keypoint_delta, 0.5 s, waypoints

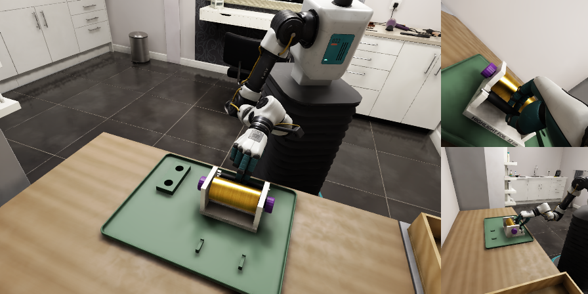R 94 482 494, -31 86 -40, -29 -49 -82, 12, tips 15 32 125, 23 59 126, 6 59 126, -10 43 56, -22 42 51. Base. Camera 538, 4 61 79, 100 -7 0

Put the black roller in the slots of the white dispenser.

R500514501497494489504506509t502520493i499489496m500490495r500499500l500500500 B500500500
